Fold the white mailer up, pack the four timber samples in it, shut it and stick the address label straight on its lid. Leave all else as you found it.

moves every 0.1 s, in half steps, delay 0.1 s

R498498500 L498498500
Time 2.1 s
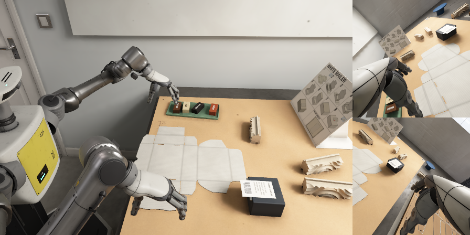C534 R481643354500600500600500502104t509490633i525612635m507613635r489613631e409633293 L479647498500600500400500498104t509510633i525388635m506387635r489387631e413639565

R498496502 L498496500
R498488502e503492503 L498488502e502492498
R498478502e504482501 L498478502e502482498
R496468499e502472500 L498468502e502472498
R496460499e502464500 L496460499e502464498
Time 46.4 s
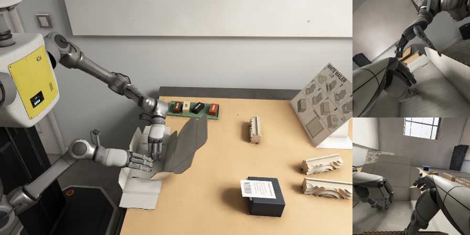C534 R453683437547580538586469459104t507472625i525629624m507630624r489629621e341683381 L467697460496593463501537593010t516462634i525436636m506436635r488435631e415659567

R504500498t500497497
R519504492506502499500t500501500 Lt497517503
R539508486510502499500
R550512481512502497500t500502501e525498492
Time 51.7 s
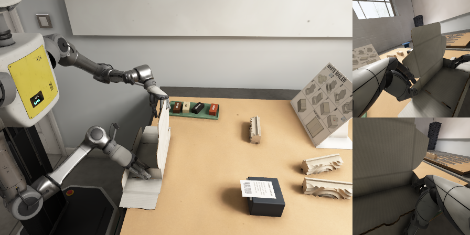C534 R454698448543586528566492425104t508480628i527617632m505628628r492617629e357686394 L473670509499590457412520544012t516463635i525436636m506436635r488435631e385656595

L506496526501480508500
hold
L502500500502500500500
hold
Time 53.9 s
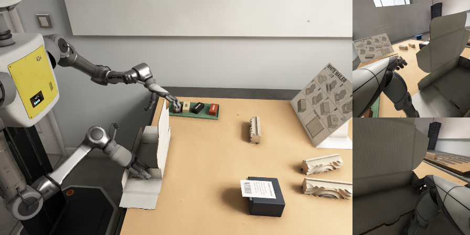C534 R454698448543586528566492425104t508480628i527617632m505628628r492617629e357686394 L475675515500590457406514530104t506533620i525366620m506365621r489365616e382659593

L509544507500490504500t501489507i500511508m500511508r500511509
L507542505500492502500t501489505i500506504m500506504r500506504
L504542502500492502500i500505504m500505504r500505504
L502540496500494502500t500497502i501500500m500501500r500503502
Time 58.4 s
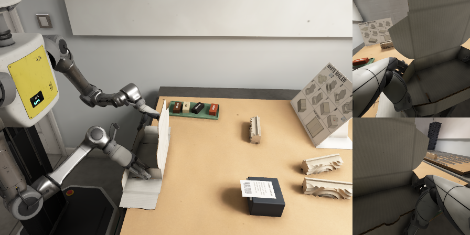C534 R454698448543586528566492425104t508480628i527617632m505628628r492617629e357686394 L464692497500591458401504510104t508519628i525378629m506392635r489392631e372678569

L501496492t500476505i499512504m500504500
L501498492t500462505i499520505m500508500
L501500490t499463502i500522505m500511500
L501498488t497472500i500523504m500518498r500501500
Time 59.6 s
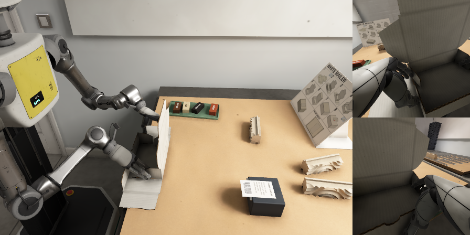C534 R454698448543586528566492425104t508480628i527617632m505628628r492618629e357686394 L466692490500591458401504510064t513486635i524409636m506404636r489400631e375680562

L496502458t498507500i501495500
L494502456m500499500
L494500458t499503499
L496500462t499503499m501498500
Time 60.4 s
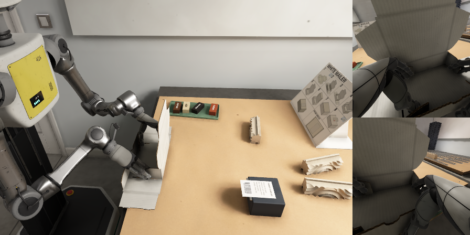C534 R454698448543586528566492425104t508480628i527617632m505628628r492618629e357686394 L465692478500591458401505510076t511495634i525402635m506403635r489400631e377682553

L503496534m500498500
L504496544
L505496552
L505494556
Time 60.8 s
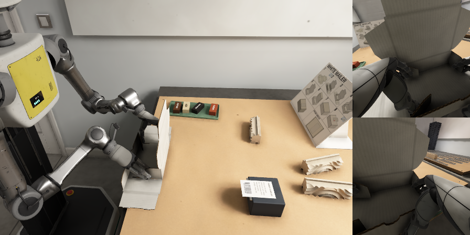C534 R454698448543586528566492425104t508480628i527617632m505628628r492618629e357686394 L465692485500591458401505510077t511495634i525402635m507401635r489400631e376681560

L506490560
L506488562t500502500i500499500
L506482564
L505480552
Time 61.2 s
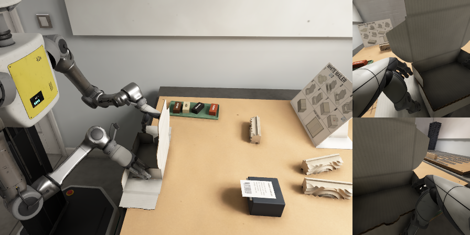C534 R454698448543586528566492425104t508480628i527617632m505628628r492618629e357686394 L467690498500591458401505510079t511496634i525401635m506401635r489400631e374677570

L502488526
hold
hold
R500500498500500500500
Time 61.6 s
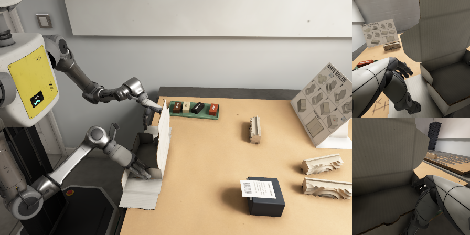C534 R454698448543586528566492425104t508480628i527617632m505628628r492618629e357686394 L467688503500591458401505510080t511497634i525401635m506401635r489400631e374676573

hold
hold
hold
hold
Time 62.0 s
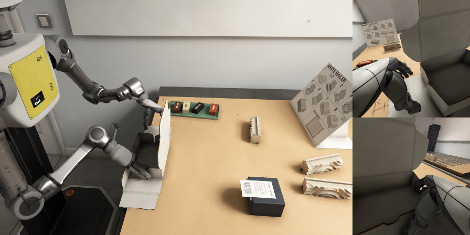C534 R455698448544586526565490425104t508480628i527617632m505627629r490616630e358686394 L467688503500591458401504510080t511497634i525401635m506401635r489400631e374676573

hold
R496510502511498505500 L498486520
R494516503515496507500 L500476538498500498500
R494518503 L499482530
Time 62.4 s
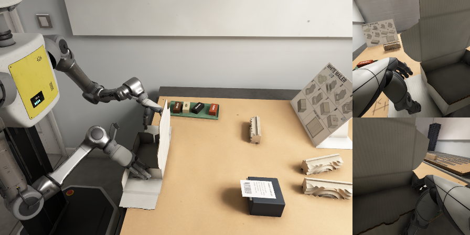C534 R454698448543586529566492425104t508480628i527617632m505628629r491618629e357686393 L467686506500591458401505510080t511497634i525401635m506401635r489400631e373674576

R498518502509498505500
hold
hold
L500498498
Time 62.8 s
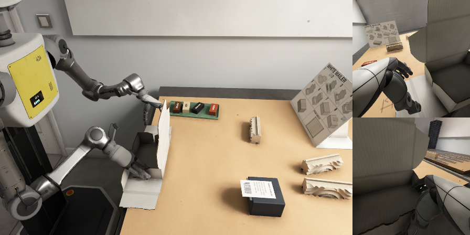C534 R454698448543585530566493425104t508480628i527617632m505629628r493620628e356686394 L467685508501590457401505510080t511497634i525401635m506401635r489400631e373673577

hold
L495496507501510492500t501496500i500505500m500503500r500503500
L486492519502528478500t501493500i500508500m500507500r500507500
L477490532503542466500t502490500i500510500m500510500r500509500
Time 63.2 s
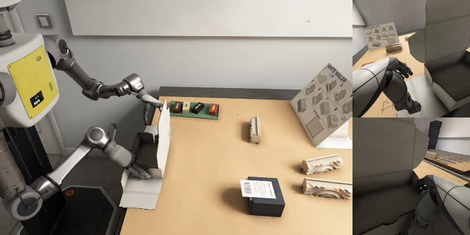C534 R454699448543585529566493425104t508480628i527617632m505629628r493620628e356686394 L466684510503591458403512519073t511494634i525406635m506404635r489404631e370671582

L473490539502548462500t502490500i500510500m500511500r500510500
L473490539502550462500t502489500i500511500m500511500r500511500
L473492537502550462500t502490500i500510500m500511500r500511500
L475502536503548464500t501492500i500505500m500505500r500505500
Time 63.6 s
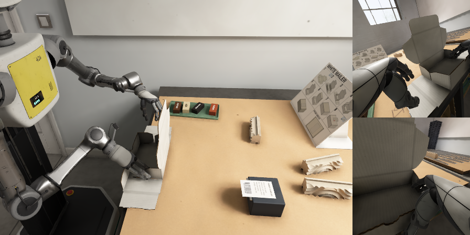C534 R454699448543585529566493425104t508480628i527617632m505629628r493620628e356686394 L461682518513589457422536551046t513480634i525419635m506418636r489417631e364654602

L479518534503546466500t500498500i500503500m500504500r500504500
L485530532505542467500t500498500e555354575
L493538535506532473500t500494499i500505499m500504499e552392545
L496536526504522482500t500501500i500501500m500501500e523462514
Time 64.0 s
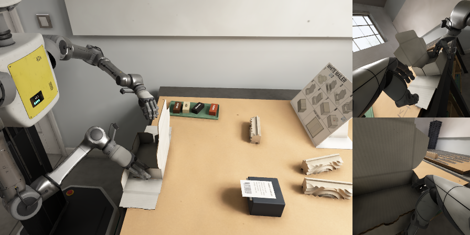C534 R454699448543585529566493425104t508480628i527617632m505629628r493620628e356686393 L458687525522587455451549572037t514476634i525423635m506423635r489421631e371629617

L497532510501514490500t500498500i500501500m500501500e497518492
L496530500t500502501i500498501m500499501e491536485
L498532500502502500500m500499500e493530487
L500532500
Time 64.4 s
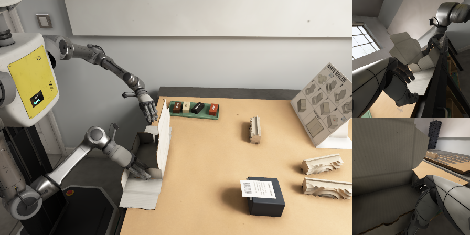C534 R454699448543585529566493425104t508480628i527617632m505629628r493620628e356686393 L458694527523586454458551575037t514476634i525423636m506423636r489421631e370634615

L500530498
L500522498
hold
hold
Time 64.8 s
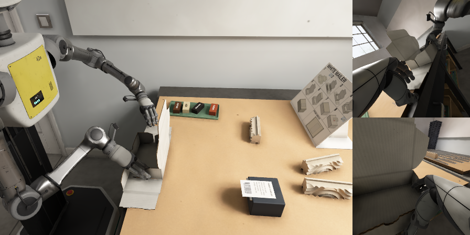C534 R454699448543585530566493425104t508480628i527617632m505629628r493620628e356686393 L458699527523586455458551575036t514475634i525422636m506422635r489421631e369637613

L500502498
hold
L499502492t500503500
L498502482
L498502474t499504500
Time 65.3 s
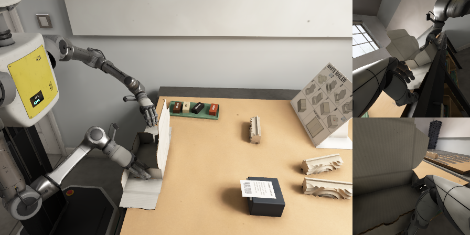C534 R454699448543585530566493425104t508480628i527617632m505629628r493620628e356686393 L458699526523586455458550575036t515474634i525422636m506422635r489421631e370637613

L498502474
L496498476t499504501
L496492480t499504501
L499482484
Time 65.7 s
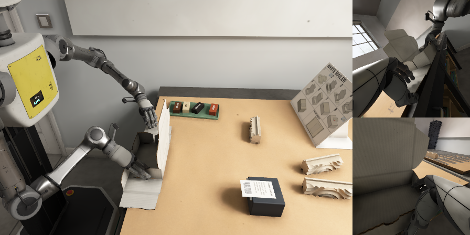C534 R454698448543585530566493425104t508480628i527617632m505629628r493620628e356686393 L457698522523587455458550576039t514478634i525422636m506422635r489421631e373636613

L501470490498500502500e515474511
L501456490500500504500t500499500e517464514
L503446490501500506500t500498500
L502440482501500506500t501497500
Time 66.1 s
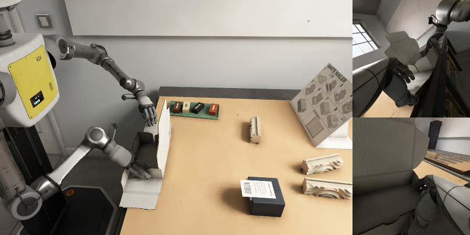C534 R454698448543585530566493425104t508480628i527617632m505629628r493620628e356686393 L458690520520587455456549576042t513480635i525423636m506422635r489421631e376630615

L500436474500500504500t501496500
L498434462500500504500t501496499
L496436452500500504500t501496499
L495442442t501496499
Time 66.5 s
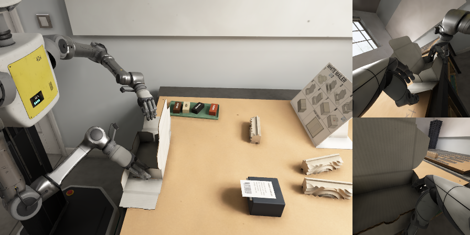C534 R454698448542585530566493426104t508480628i527617632m505629628r493620628e356686393 L457677513517588456455547576039t514478634i525423636m506422635r489421631e377631614

L492450434
L491462430
L491476428
L491488427498500500500
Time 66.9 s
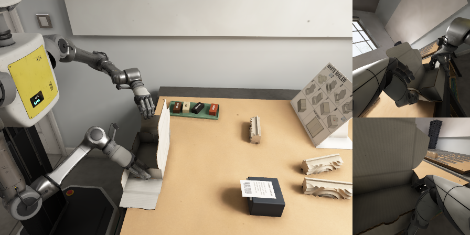C534 R454699448542586530566493425104t508480628i527617632m505629628r493620628e356686393 L455669499517588456455547576037t514476634i525423636m506422635r489421631e380644606

L491496427
L491500428
L489504429500500500500
L490512435t500499501
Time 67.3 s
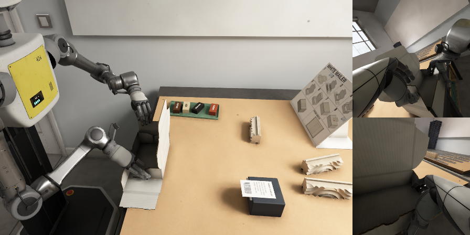C534 R454699448543586529566493425104t508480628i527617632m505629628r493620628e356686394 L454669485517588456454547576038t514476634i525423636m506422635r489421631e384657594

L491524443
L494526458
L496518478t501496500
L498496502
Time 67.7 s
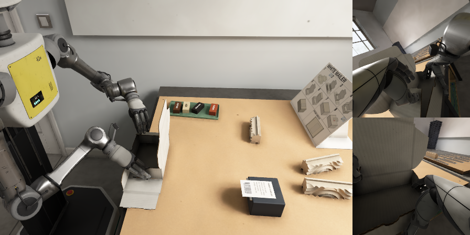C534 R454699448543586530566493425104t508480628i527617632m505629628r493620628e356686394 L453673476517588456454547576037t514476635i525423636m506422635r489421631e384664586

L503470528t500498499e500478526
L507460554
L509466572
L509480579t500501500
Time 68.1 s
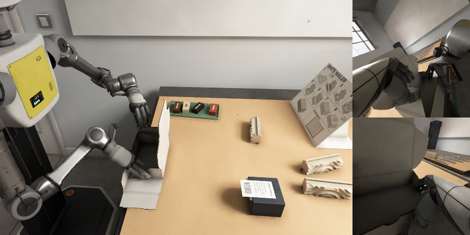C534 R454699448543585530566493425104t508480628i527617632m505629628r493620628e356686394 L454666486517588456454547576036t515474634i525423636m506422635r489421631e384656595

L510496581t500501500
L509506575t500501500
L508512566t500501500
L506510546t500501500
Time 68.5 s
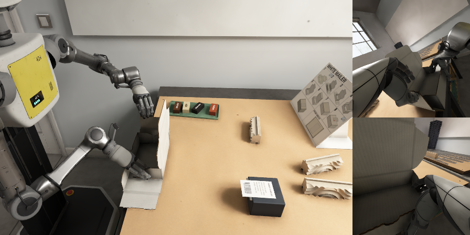C534 R454699448542586530566493425104t508480628i527616632m505629628r493620628e356686393 L456667503517588455454547575037t514475634i525423636m506422635r489421631e379640609

L502504520
hold
hold
hold
L500500498
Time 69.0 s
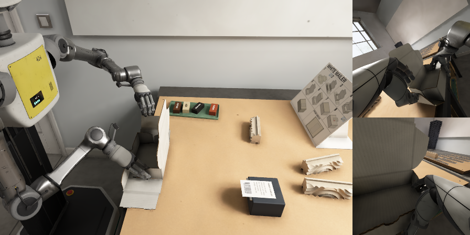C534 R454699448542586530566493425104t508480628i527616632m505629628r493620628e356686393 L456667505517588455454547576038t514476634i525423636m506422635r489421631e378637611

L505504508498500502500t499503500i500497500m500497500r500497500
L515508529493500507500t499507500i500493500m500493500r500494500e504460520
L523510548489500509500t499509500i500491500m500491500r500492500
L527510558487498511500t499506500m500494500
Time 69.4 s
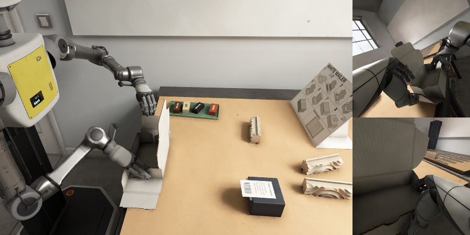C534 R454699448542586530566493425104t508480628i527616632m505629628r493620628e356686393 L458669511513586451453549573050t513482634i525416636m507416635r489416631e379629615

L531516555487498511500e507466511
L535526547483502510500
L531538529479506508500
L529550511478510504500
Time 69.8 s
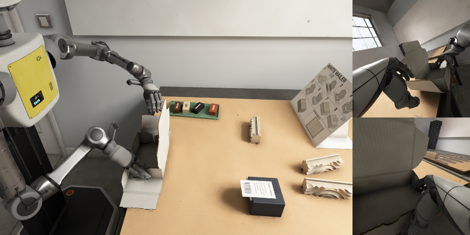C534 R454699448542586530566493425104t508480628i527616632m505629628r493620628e356686393 L465674520507580441450554567056t513485634i525413636m507413635r489413631e379633613

L525550486480516498500
L518540460483520490500
L513526445486524483500
L510518437490526479500
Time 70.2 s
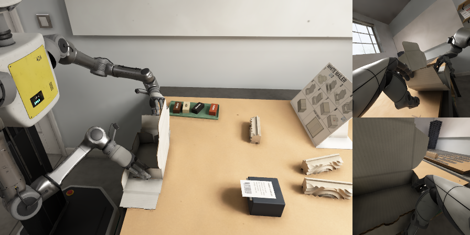C534 R454699448542586530566493425104t508480628i527616632m505629628r493620628e356686393 L469683514503571430463566565056t513485634i525413636m507413635r489413631e383651600

L506516439491528473500
L503516445493528465500e539538444
L503512447494530458500e541530446
L503506443494532458500e547522445
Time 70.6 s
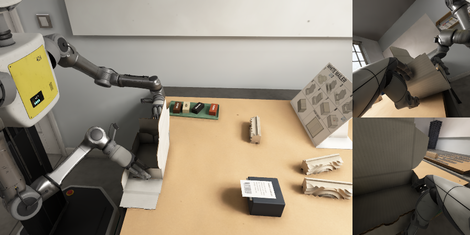C534 R454699448543586530566493425104t508480628i527616632m505629628r493620628e356686393 L470686502505565424495576565056t513485634i525413636m507413635r489413631e391660587

L500500440499528466500
L498490440508520475500
L497486444512512483500i501498500
L495490450513506491500
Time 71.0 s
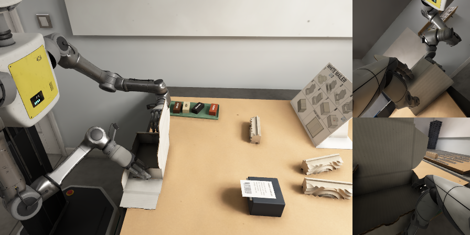C534 R454699448543585530566493425104t508480628i527617632m505629628r493620628e356686393 L471684490506566425520573566055t513485634i525414635m507413635r489413631e399661580

L497496464510500495500
hold
hold
L498500498502500500500
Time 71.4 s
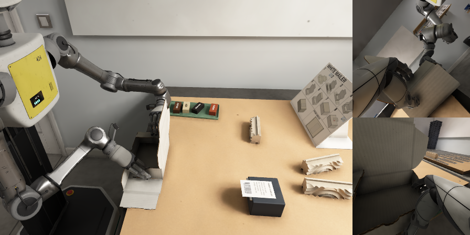C534 R454699448543586530566493425104t508480628i527617632m505629628r493620628e356686393 L470684486507569428522570568057t513485634i525412635m507413635r489413631e400661580

hold
Li500501500
L499502494510498499500t501496500i500504500m500504500r500504500
L499506490526494498500t501495500i500505500m500505500r500505500
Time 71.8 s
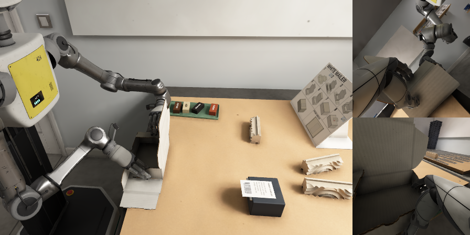C534 R454699448543585530566493425104t508480628i527617632m505629628r493620628e356686393 L470684486507571430522567570056t513485634i525412635m507414635r489414631e400660580

L499512488538492496500t500499500
L499516486542492496500t500501500i499505500
L499518488542492494500t500493499m500502499r500503500
L497520488542490494500t500492499
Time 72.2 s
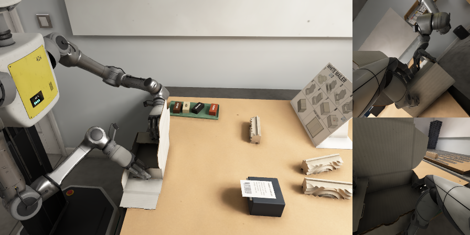C534 R454699448543585530566493426104t508480628i527617632m505629628r493620628e356686393 L470688485513587453519544588049t513483634i525416635m507418635r489418631e405654585

L495522488542490494500t500492500i500503500m500502500r500504500
L495524488540492494500i500504499m500502500
L495522490530494495500t500495499m500503500r499503500
L497512492516496499500t500494499i500504500m500503500r499503500
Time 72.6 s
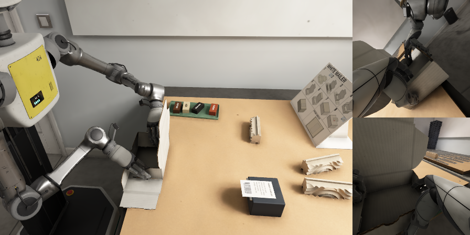C534 R454699448543585530566493426104t508480628i527617632m505629628r493620628e356686393 L470692484518596478515519597043t514479634i524419635m506421635r489422631e410651584

Lt500492499r500502500
Lt500491499i500503500m500502500
Lt500491499i500503500m500502500r500501500
Lt500494499i500502500m500501500
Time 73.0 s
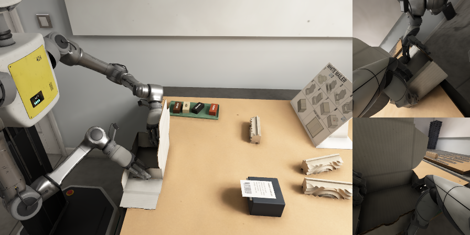C534 R454699448543586530566493425104t508480628i527617632m505629628r493620628e356686393 L470693484518596481514517598040t514478634i525421635m506423635r489425631e410651583

Lt499495499i500501500
Lt499494499
L496502500502502500500t500484497i500506499m500503499
L492502505504504502500t500483497
L492504505506504501500t500482497i500508499m500505499r500502500
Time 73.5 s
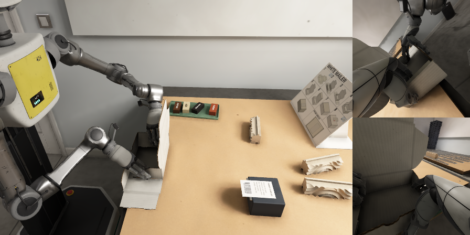C534 R454699448543585530566493426104t508480628i527617632m505629628r493620628e356686393 L469693485518597482515515598035t515474633i525423635m506425634r488425631e410650584

L496506502506506503500t500483496i499509498m500505499r500503500
L498508500506506503500t499483496i499510498m500506499r500503500
L498506500506506503500t499483495i499509498m500505499r500503500
L498506498506506503500t499483495i500508498m500504499
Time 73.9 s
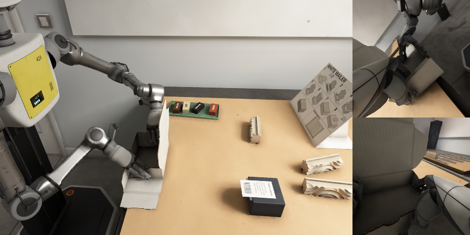C534 R454699448543585530567493426104t508480628i527617632m505629628r493620628e356686393 L469694487516598487518510598022t516468633i524429634m506431633r488429631e413648583

L500504498506506503500t499483495i500508498m500504499r500503500
L500502498506506503500t498483495
L498502498506506503500t498483495i499507499m500503500r500502500
L498500498506506503500t498482494i499507498m500503500r500502500
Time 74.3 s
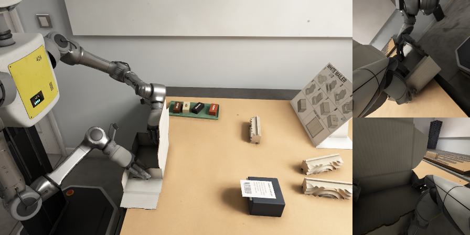C534 R454699448543585530567493426104t508480628i527617632m505629628r493620628e356686393 L470695488514599491522505597013t517463632i525434633m506435633r488432631e416646582

L500500498507506505500t498482494i499508498m500504500r500502500
L500500498506504503500t498481493i499509497m500504499r500503500
L498500498504504504500t497481493m500504499r500503500
L498500498t497480492i499509497m500504499r500503500
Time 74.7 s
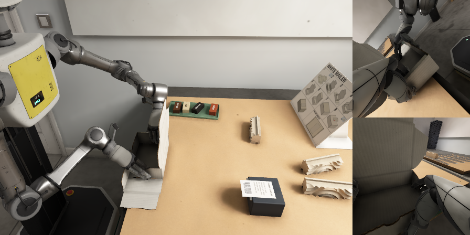C534 R454699448543585530567493426104t508480628i527617632m505629628r493620628e356686393 L470695489512599496524501597005t517458631i524437633m507438633r489435631e418645581

L498500500t497480492i499510497
L498500502t497479491i499512496m499506498r500502500
L498500502t496478490i499514495m499507497r500502500
L498500502t496477490i498515495m500508497r500502500
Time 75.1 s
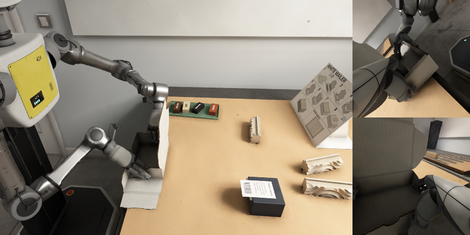C534 R454699448543585530567493426104t508480628i527617632m505629628r493620628e356686393 L470695489512599496525501597004t518457631i525436634m506438633r489438631e418644582

Lt496476489i498516494m500509496
Lt496475489i497517494m500510496r500501500
Lt496474488i497518493m499511496r500501500
L498502500t496473487m499511495r500501500
Lt496471486i498520492m499512495r500502500
L498502500500500500500t496471486m500512494
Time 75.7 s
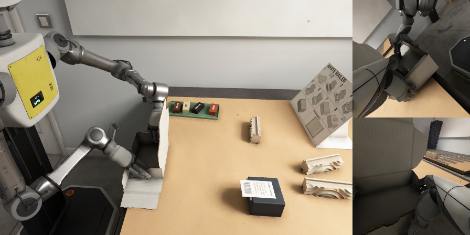C534 R454699448543585530567493426104t508480628i527617632m505629628r493620628e356686393 L470694489512599495525502597003t518457632i525436635m506439634r489440632e418644582

Lt495471486m500513494
L498502502t495471485i497519492
Lt495471485m498512494r500506497
Lt494471486
Lt494471485
